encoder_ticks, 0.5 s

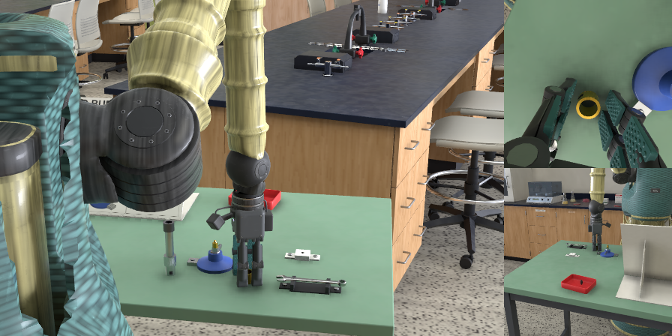R joints 130 11 -11 127 -146 3 -148, 532 -357 881, 0 1 -100, 99 15 0, 42. Torso joints 741. Camera -848 -328 1575, 95 -3 -32, -3 -100 0
3531,2177,1920,3493,383,2083,363,42,741

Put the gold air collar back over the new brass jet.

3532,2176,1920,3494,384,2083,364,20,741
